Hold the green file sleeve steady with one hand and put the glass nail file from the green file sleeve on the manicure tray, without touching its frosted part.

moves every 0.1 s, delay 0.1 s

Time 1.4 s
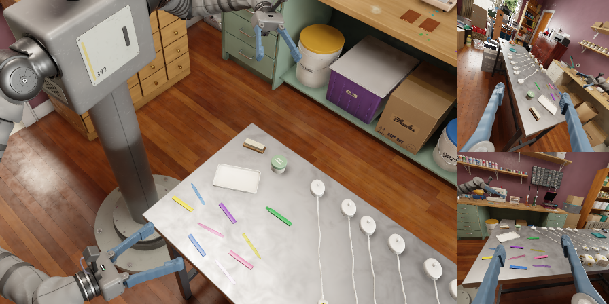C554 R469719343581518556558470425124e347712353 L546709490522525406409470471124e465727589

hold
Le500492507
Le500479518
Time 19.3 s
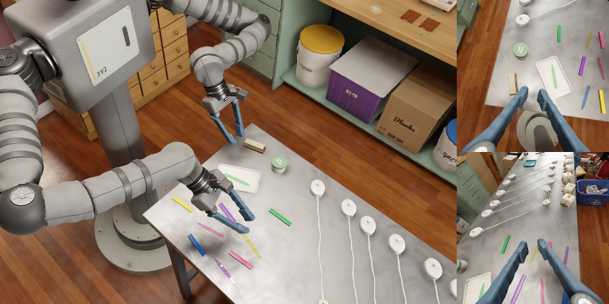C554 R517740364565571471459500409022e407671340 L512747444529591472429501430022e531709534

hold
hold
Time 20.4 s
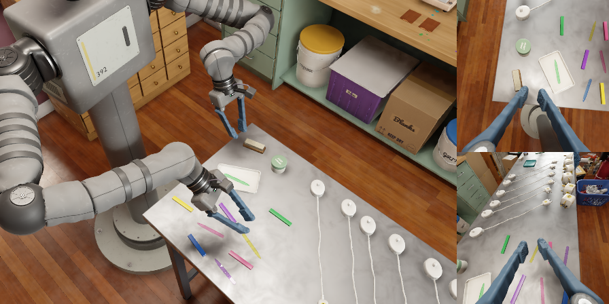C554 R517740364565571471459500409022e408671340 L513745446524594475427500432022e532706535

done
